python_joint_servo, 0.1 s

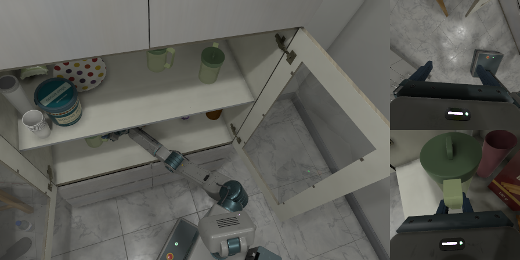R joints 53 13 34 39 -49 -46, 896 -338 697, 68 28 -68, 38 -92 0, 28. L joints 3 122 87 122 -94 -2, 440 620 1152, 0 0 -100, 0 -100 0, 110. Torso joints 605. Camera 223 190 2278, 11 -47 -88, -88 -45 13
right.servo_j([0.919, 0.220, 0.589, 0.688, -0.857, -0.800])
right.gripper.move(0.028)
left.servo_j([0.050, 2.134, 1.520, 2.132, -1.646, -0.043])
left.gripper.move(0.110)
torso.move(0.605)

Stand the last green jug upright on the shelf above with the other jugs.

right.servo_j([0.910, 0.221, 0.635, 0.669, -0.886, -0.769])
right.gripper.move(0.000)
left.servo_j([0.052, 2.132, 1.521, 2.130, -1.648, -0.043])
